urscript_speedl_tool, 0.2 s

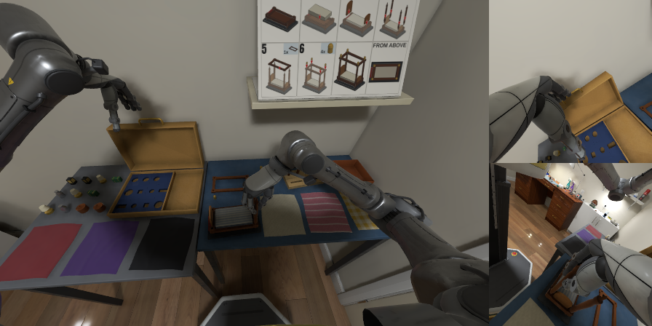R 39 483 277, -3 99 -10, -95 -6 -31, 3, tips 17 40 134, 26 61 136, 7 58 135, -11 46 60. L -357 258 459, 0 100 0, 7 0 -100, 104, tips 9 10 133, 25 -112 135, 7 -113 135, -11 -113 131. Base. Head -4 45. Camera 630, 0 71 70, 100 0 0

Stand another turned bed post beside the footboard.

speedl(in_tool([-0.001, -0.001, 0.015, 0.00, 0.00, 0.00]), a=5) # right
rq_move(254) # right
set_thumb([0.000, 0.000, 0.000]) # right
set_index([0.000, 0.000, 0.000]) # right
set_middle([0.000, 0.000, 0.000]) # right
set_ring([0.000, 0.000, 0.000]) # right
speedl(in_tool([0.000, 0.000, 0.000, 0.00, 0.00, 0.00]), a=5) # left
rq_move(0) # left
set_thumb([0.000, 0.000, 0.000]) # left
set_index([0.000, 0.000, 0.000]) # left
set_middle([0.000, 0.000, 0.000]) # left
set_ring([0.000, 0.000, 0.000]) # left
set_base([0.000, 0.000, 0.00])
set_head([0.00, 0.00])
